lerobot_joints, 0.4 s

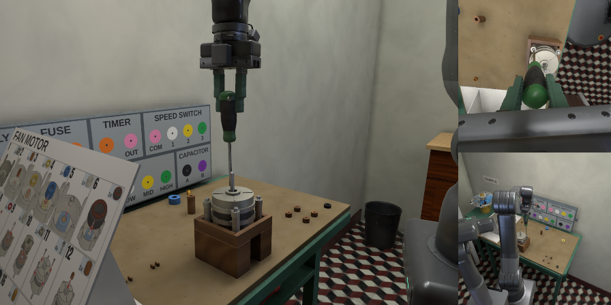R joints -10 22 82 4 76 -78, 514 27 317, -1 6 -100, -100 5 2, 32. Torso joints 503. Base. Camera 243 608 381, 41 -88 -24, -91 -42 -1
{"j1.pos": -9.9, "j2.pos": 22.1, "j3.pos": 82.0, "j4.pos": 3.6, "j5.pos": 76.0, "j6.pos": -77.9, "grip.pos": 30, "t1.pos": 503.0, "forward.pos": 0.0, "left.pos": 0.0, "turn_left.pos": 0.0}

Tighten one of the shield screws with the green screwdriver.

{"j1.pos": -10.6, "j2.pos": 23.4, "j3.pos": 80.7, "j4.pos": 2.3, "j5.pos": 78.6, "j6.pos": -124.0, "grip.pos": 21, "t1.pos": 503.0, "forward.pos": -0.1, "left.pos": -0.1, "turn_left.pos": 0.0}
